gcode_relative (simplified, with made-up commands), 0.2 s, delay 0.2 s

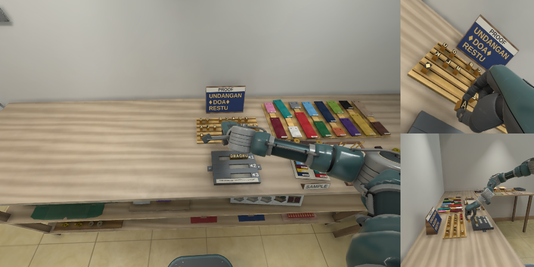R 556 -129 67, 14 1 -99, 99 -2 14, 6, tips 15 32 124, 16 60 125, 6 45 64, -10 41 57, -22 41 52. Base. Camera 129 -8 651, 62 -3 -78, -5 -100 0

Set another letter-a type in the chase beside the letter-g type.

G91 G1 X-17.2 Y-3.0 Z-4.0 A0.0 B-0.9 C0.2 S0.0
